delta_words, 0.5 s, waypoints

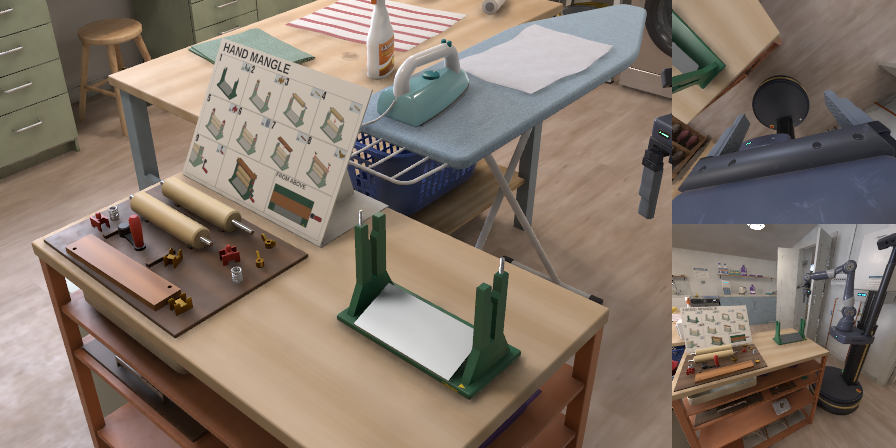R 440 583 933, 0 100 0, 91 0 41, 110. Base. Camera 860, -2 55 84, 100 4 0

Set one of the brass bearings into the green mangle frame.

R left 1 up 1 near 1 tipaway 0 B483592455
